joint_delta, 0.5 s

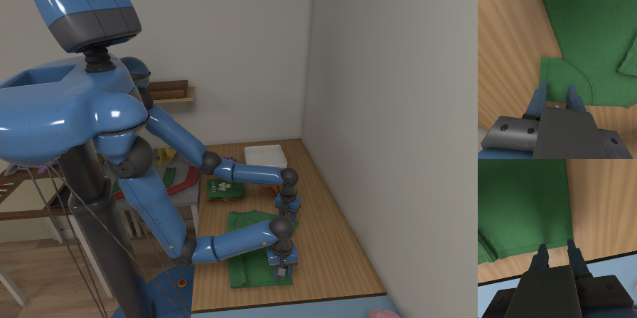R joints 14 7 104 0 -108 -91, 471 -312 43, 5 -1 -100, 97 -22 5, 36. L joints -30 41 51 0 -91 -105, 590 -76 43, 1 -1 -100, -71 70 -2, 36. Torso joints 640. Camera 205 -869 895, 20 83 -53, 96 -26 -5

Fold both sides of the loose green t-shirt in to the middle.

R500545412502506503500 L508565348497574487503
